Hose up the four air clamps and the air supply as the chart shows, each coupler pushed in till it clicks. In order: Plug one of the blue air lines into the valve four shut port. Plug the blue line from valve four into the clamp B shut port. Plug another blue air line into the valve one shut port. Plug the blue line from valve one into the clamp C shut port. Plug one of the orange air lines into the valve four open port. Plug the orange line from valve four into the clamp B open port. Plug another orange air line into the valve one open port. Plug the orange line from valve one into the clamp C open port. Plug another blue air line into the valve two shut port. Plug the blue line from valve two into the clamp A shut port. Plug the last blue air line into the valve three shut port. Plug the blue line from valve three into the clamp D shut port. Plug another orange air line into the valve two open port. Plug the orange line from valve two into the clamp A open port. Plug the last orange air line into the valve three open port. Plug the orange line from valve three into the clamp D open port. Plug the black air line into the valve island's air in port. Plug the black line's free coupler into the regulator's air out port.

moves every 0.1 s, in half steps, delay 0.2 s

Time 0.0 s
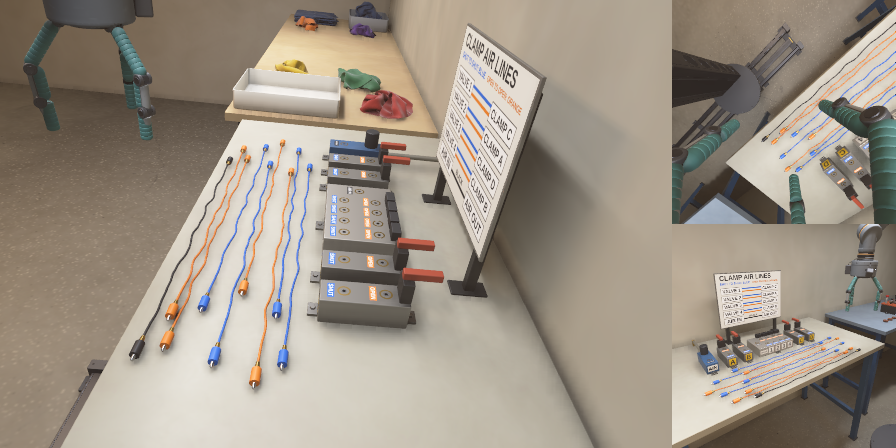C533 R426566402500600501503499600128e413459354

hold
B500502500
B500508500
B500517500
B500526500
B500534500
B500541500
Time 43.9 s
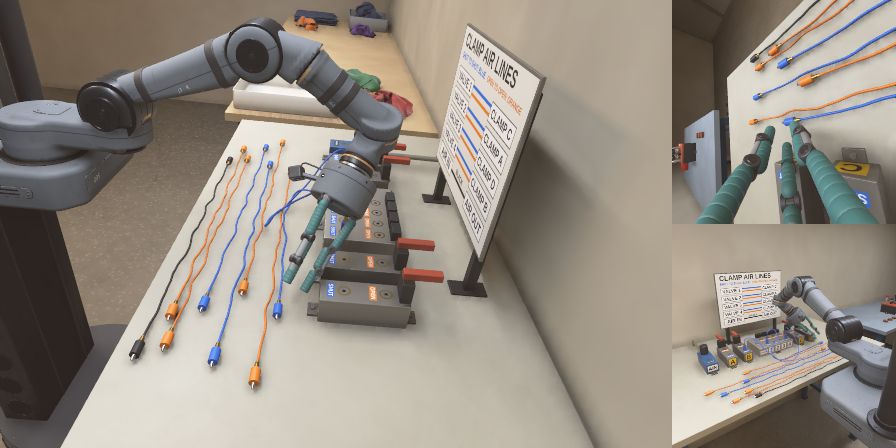C533 R493622392464570439443536574028e469539443

R478498523502452502500
R481502515502458502500
R487506508502464502500
R492510501502474502500
R498510498502482502500
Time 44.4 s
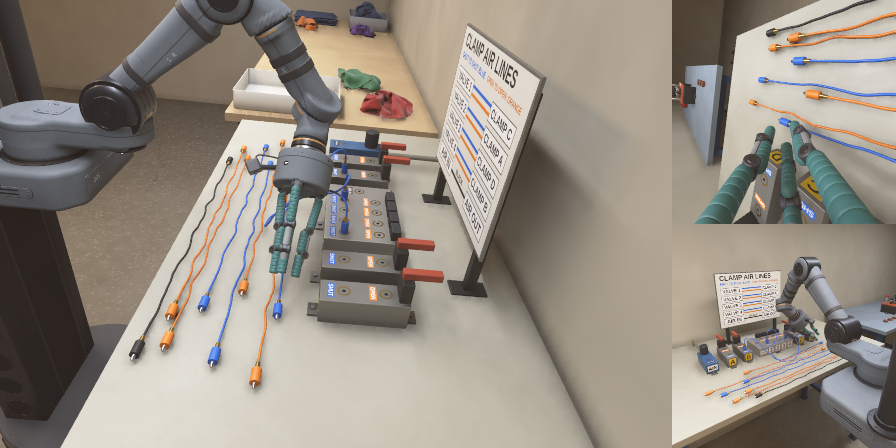C533 R489621397493570429418536544028e457523450

R502508498502490500500
R500504498
hold
hold
hold
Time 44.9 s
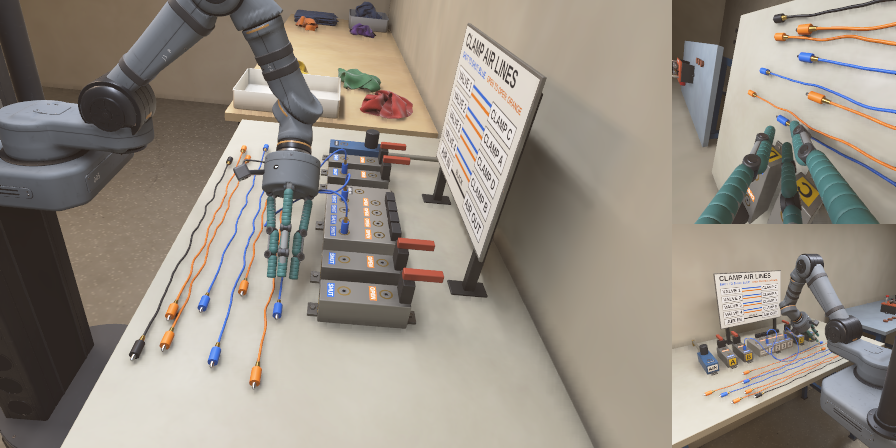C533 R488623396499571430414535537028e455522449

hold
R499506480
R499516459
R500526451500498500500
R500530462
R499530480
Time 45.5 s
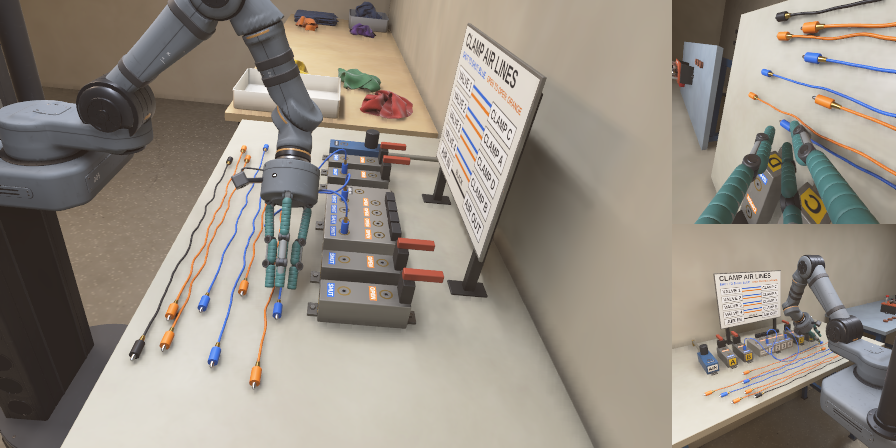C533 R488626389499571429414535537028e457524444

R499522494500500500472
R500514500
R498510502
hold
hold
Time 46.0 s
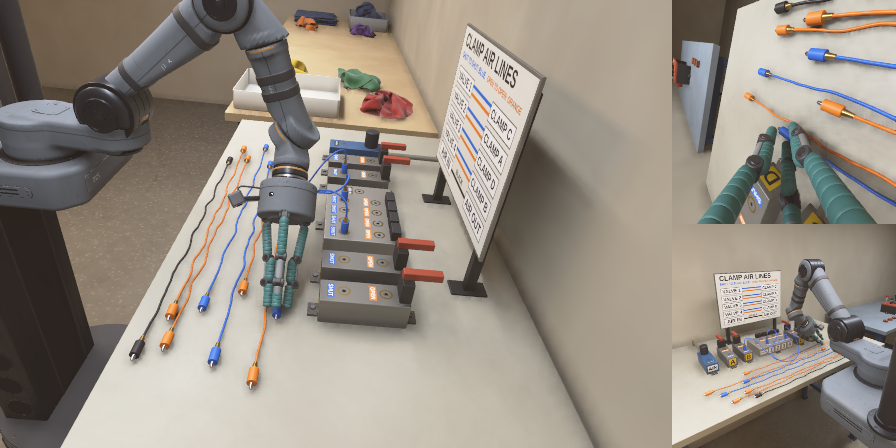C533 R487631386499570429414535537019e460527442

hold
hold
hold
R504486503502500498500
R505464507507502497500
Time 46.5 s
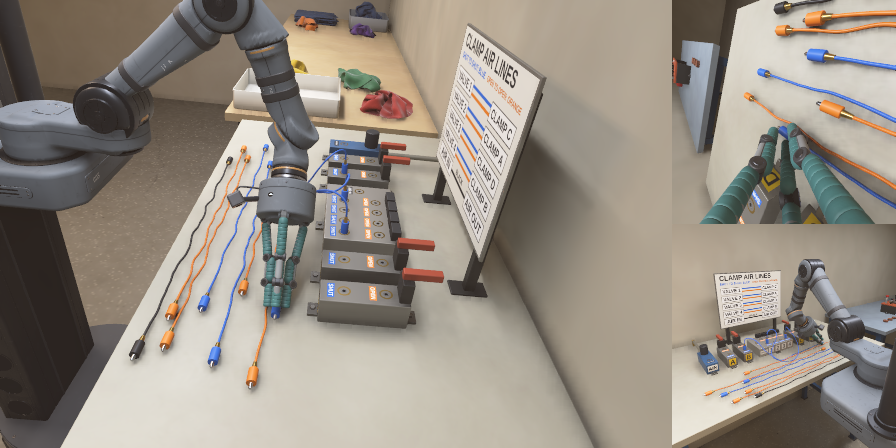C533 R487631386499570429414535537017e460527442

R503450509513506494500
R501444508522510491500
R501434506531516487500
R505424509539520482500
R504414511544524479500
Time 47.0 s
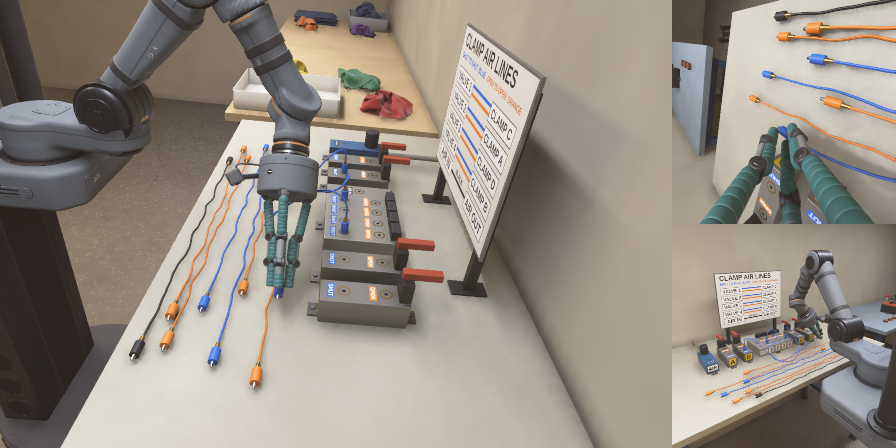C533 R488617389500581441420535548017e447516439

R506410513546524477500
R511412518548522478500
R519416521548522478500
R532424528548522480500
R547438534550522478500
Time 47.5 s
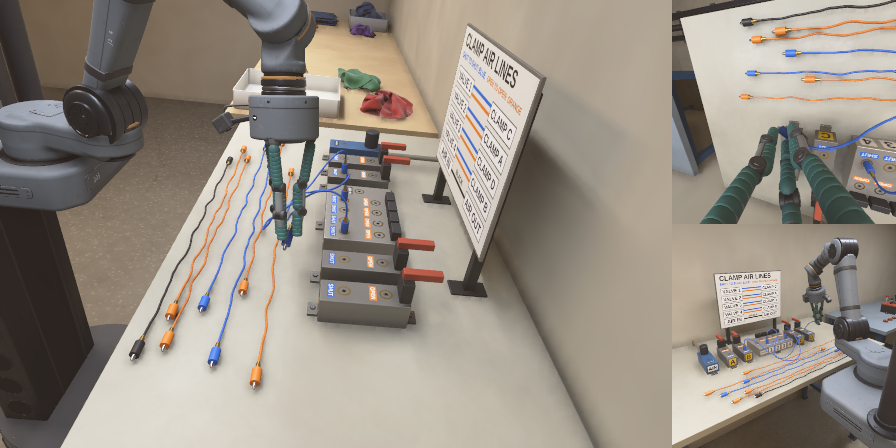C533 R491593393511597479439523576017e429509430

R564464539550524478500
R576490541548524478500
R576520543549522476500
R567546537549522476500
R541568523549524476500
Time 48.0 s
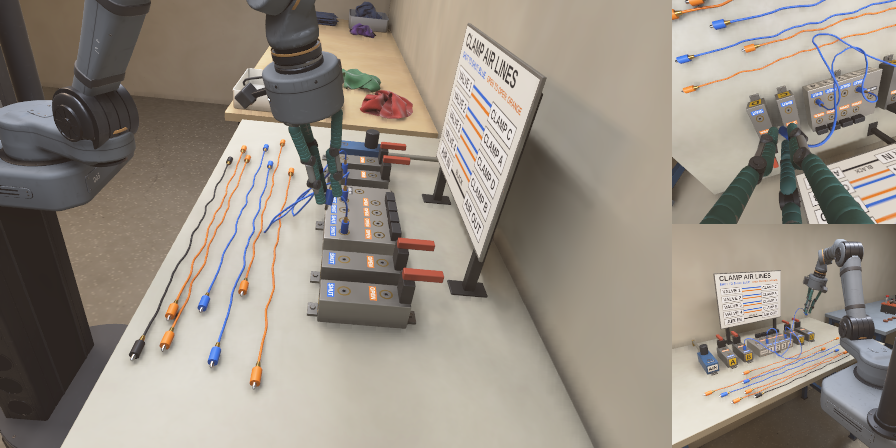C533 R508586403531593518459496591017e434512418

R515582509544522479500
R500576500537520482500
R496564499529516487500
R496552501518510491500
R498540502509506495500
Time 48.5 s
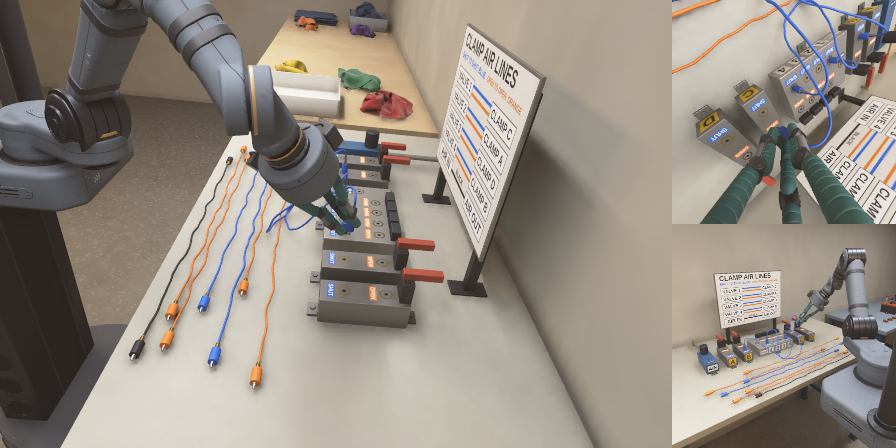C533 R514605406552574542472468590017e436518405

R498526502
R498514502
R498508502
R500504500
R500502500502500500500
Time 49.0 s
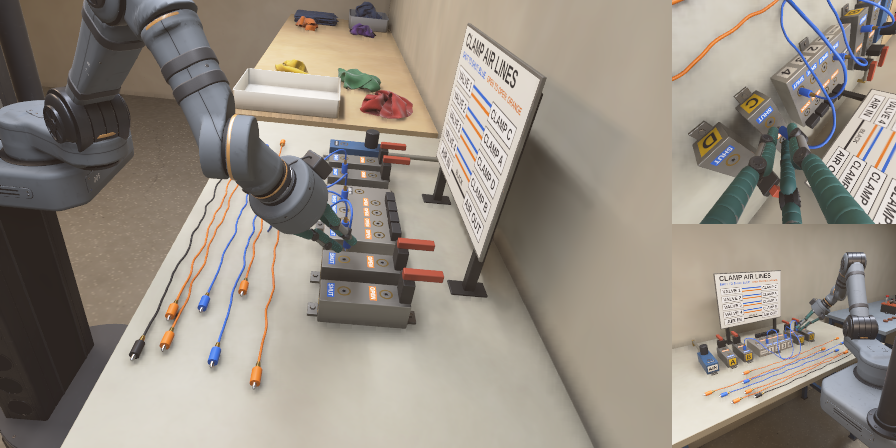C533 R513611406555571544473465590017e438520402

hold
R500500500
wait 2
R498506498
R496514497
R498516498
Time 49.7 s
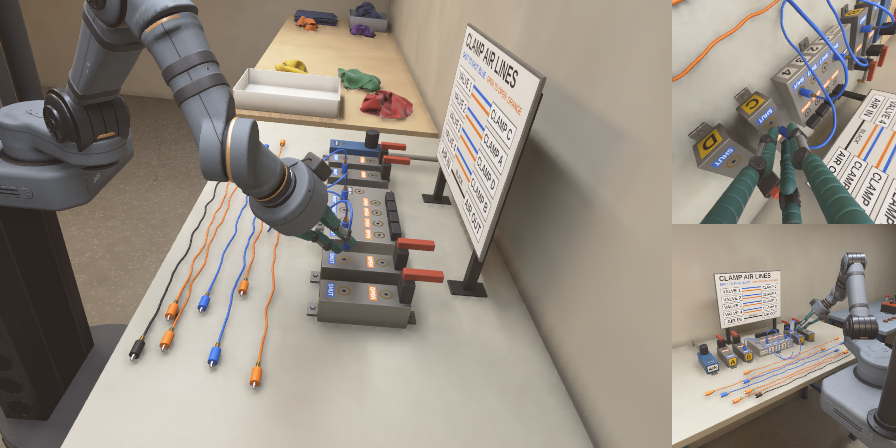C533 R513612406555571544473465590017e438521402

R500514498502500502500
R500512500
R498512500500500500500
R498510500
R498508500
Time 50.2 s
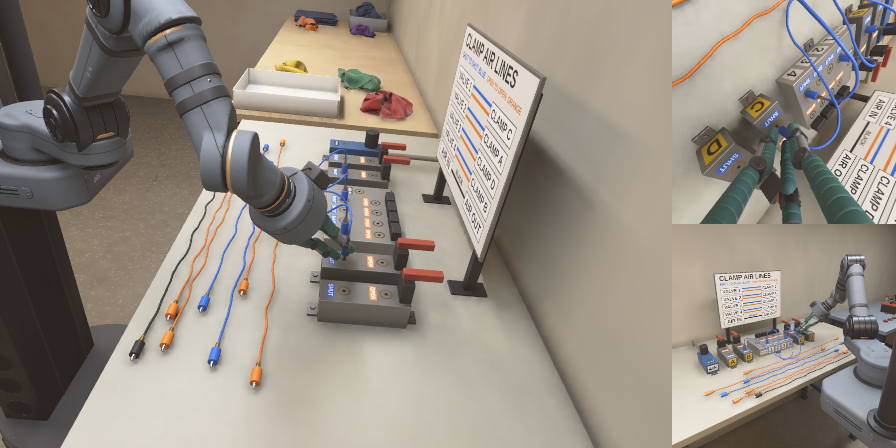C533 R513615406554571545474464589017e440523400

hold
R500506500
hold
hold
R498504500492500511500
R498504500485500518500
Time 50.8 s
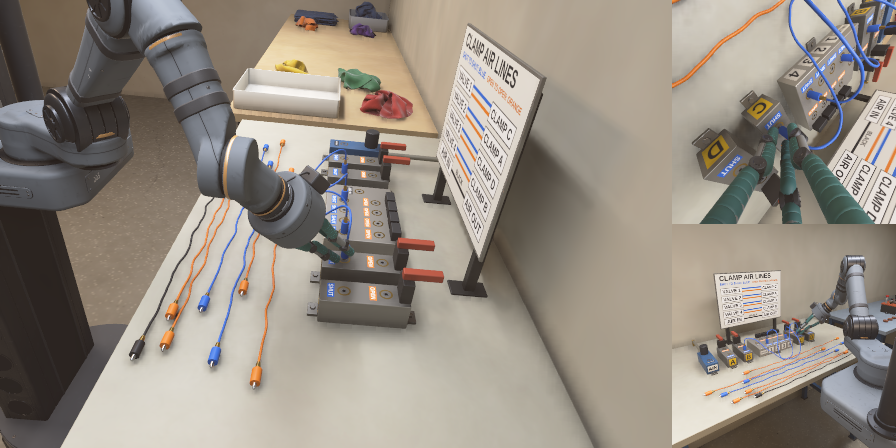C533 R513616406555570545474464589017e440523400

R500504500480498521500
R500504500480498521500
R500508498482500521500
R498510498483500519500
R498516498488500512500
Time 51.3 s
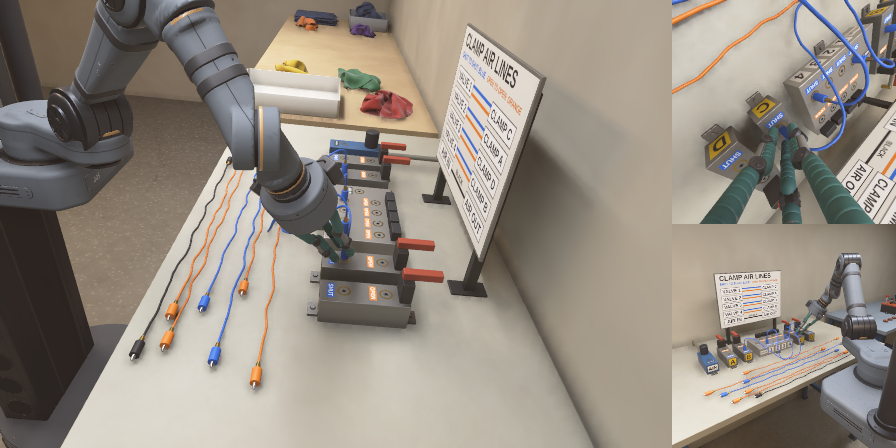C533 R513616406542584535478472593018e442521408

R498520498
R498524498
R500522498
hold
hold
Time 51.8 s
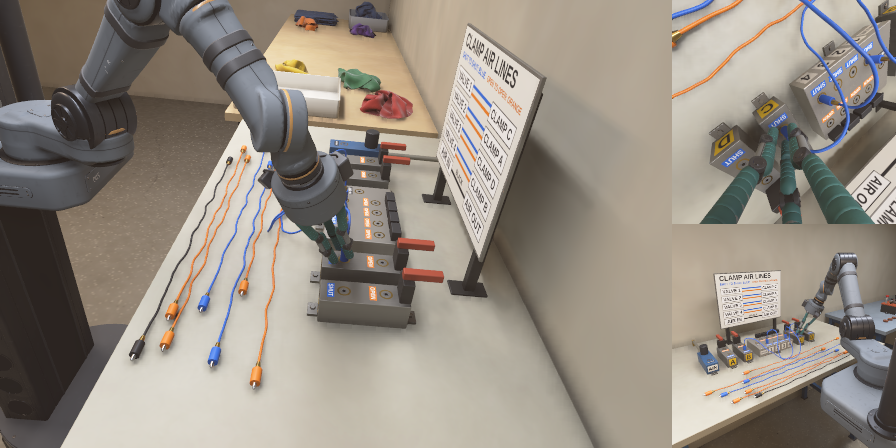C533 R513617406537588530480476595017e444521410

R498508498497500506504
R498498498
R498496498
hold
hold
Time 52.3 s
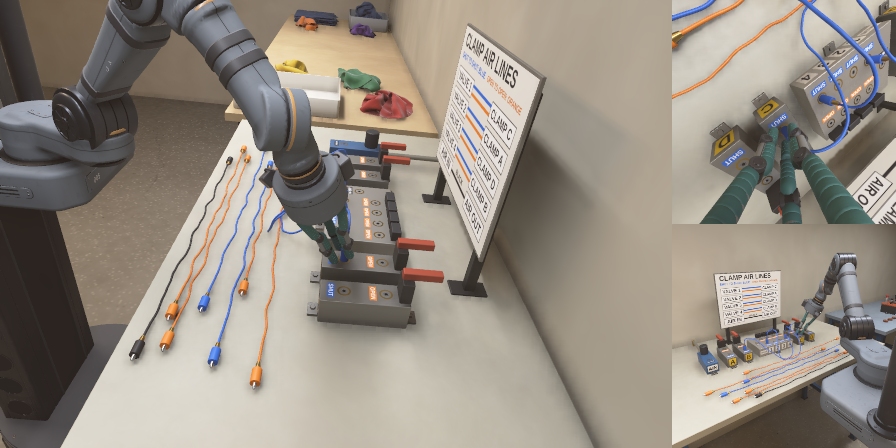C533 R513617406535589530480476595018e444521411

hold
hold
R498498498500500500510
hold
R500500500
R502500500
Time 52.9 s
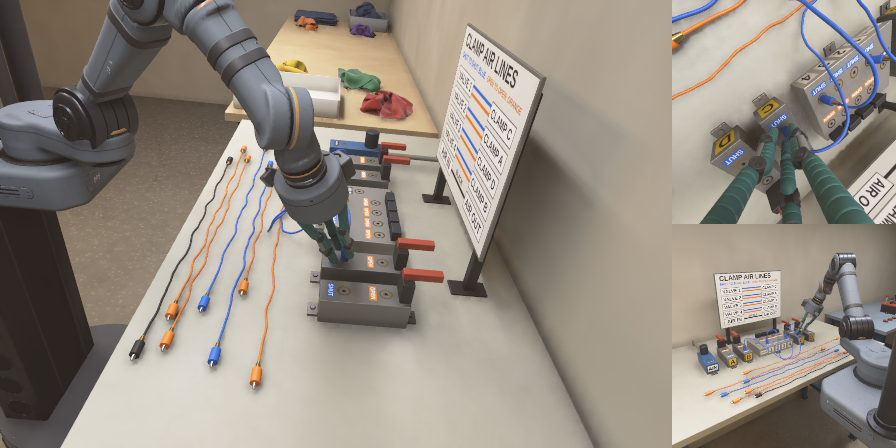C533 R513617406535589529480476595022e444521411

R502496502
R500488500
R495472495498498500500
R491456492496496499500
R491450492490490500500
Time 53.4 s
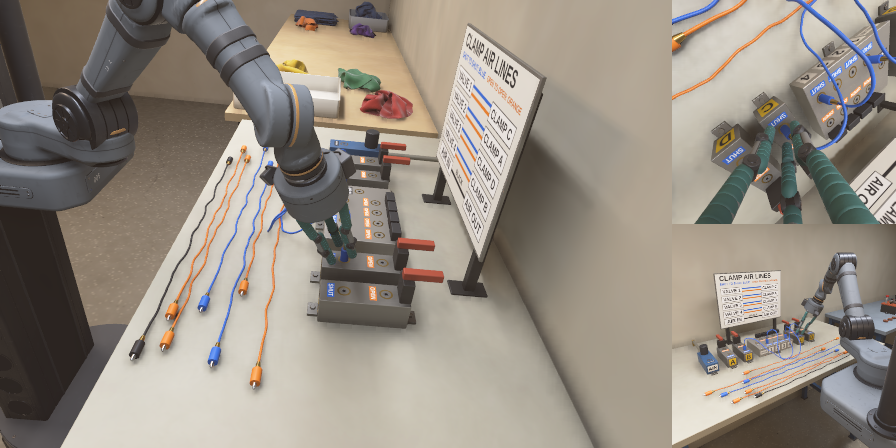C533 R513615406535589529480476595028e443520411

R491450490482482501500
R488444486473474504500
R479438480469468505500
R467442466465464504500
R457454452461462504500
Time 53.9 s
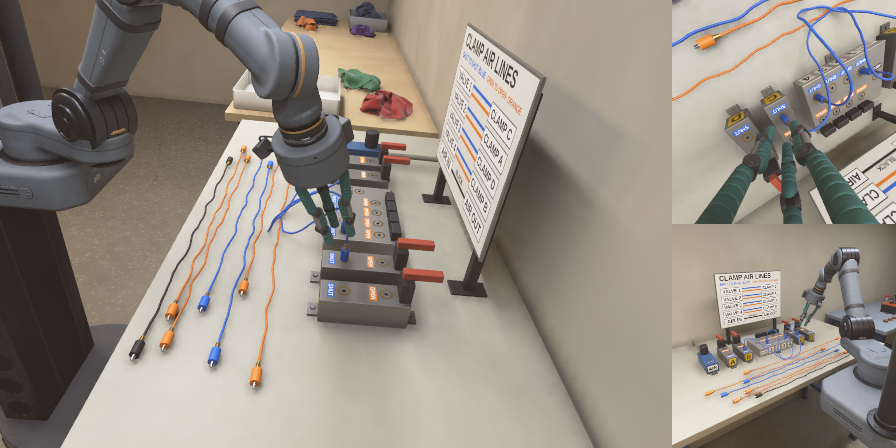C533 R509600403530594519465492593028e437514417

R449472443461460504500
R445486438461460506500
R444500436461462506500
R445508438461462506500
R445514438461462506500
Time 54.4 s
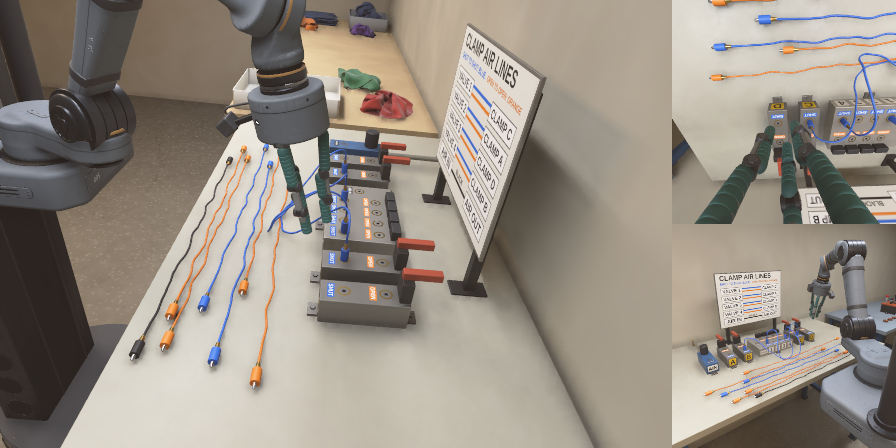C533 R496591389524597493435521573028e426509421

R445518438461462504500
R447526439461462504500
R453534443463464506500
R464538458467468505500
R478538472473474502500
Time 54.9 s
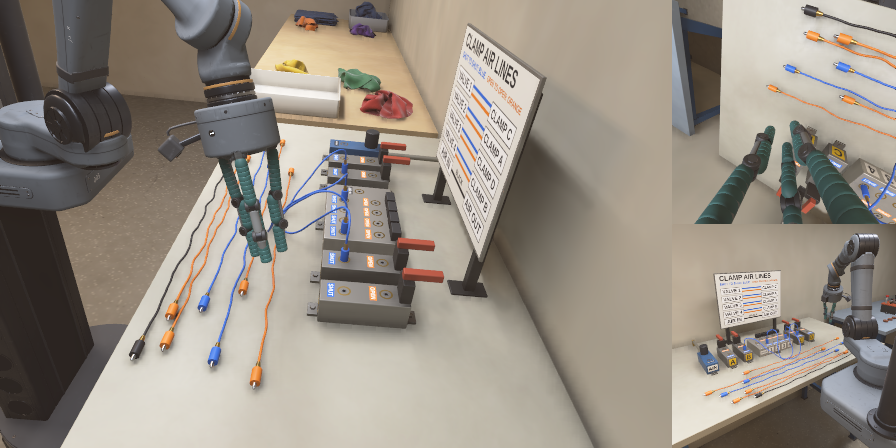C533 R481597371528590467414539533028e414505423

R482538477477478502500
R491532482481484503500
R504522490486490502500
R502518498490492500500
R498516502494494501500
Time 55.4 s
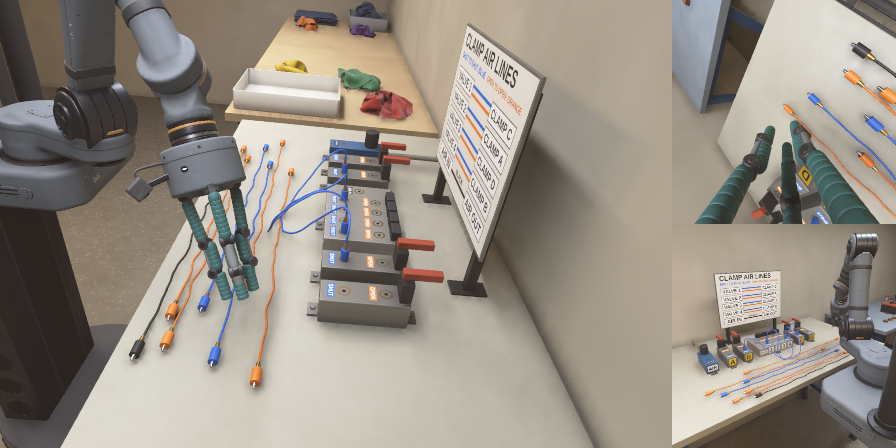C533 R476607363534582454409541504028e420506428

R500514500494496501500
R501516494492494501500
R493518495491494503500
R491514494491494503500
R495514491490494500500
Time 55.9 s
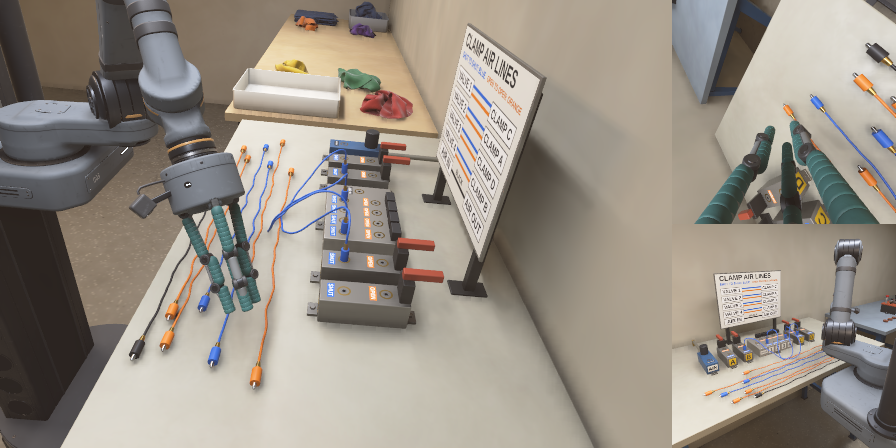C533 R476612363538579452408540494028e425513434

R500520490488492500500
R506528491486488502500
R510534488482486501500
R514534486484488501500
R516526490490492500500
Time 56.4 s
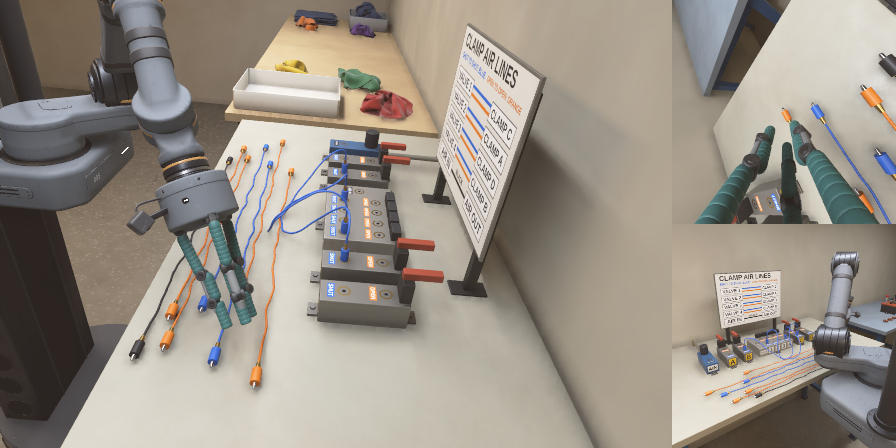C533 R476618361542574448409537481028e421527438

R513516492494498501500
R507508495
hold
hold
hold
